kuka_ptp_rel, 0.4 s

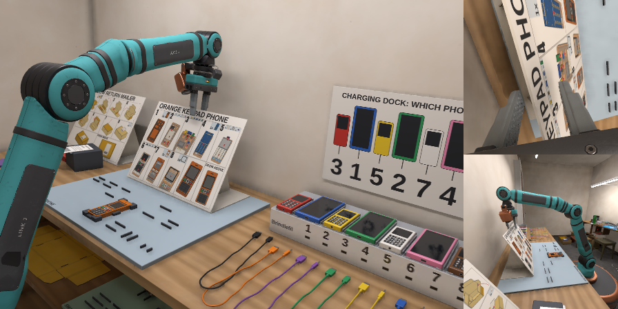R joints -5 21 62 1 105 -82, 822 68 268, -14 1 -99, -99 5 14, 40. Base. Camera -113 -776 496, 77 57 -28, 61 -79 5

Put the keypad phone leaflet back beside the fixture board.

PTP_REL {A1 0.04, A2 1.62, A3 -6.07, A4 0.02, A5 4.45, A6 0.04}
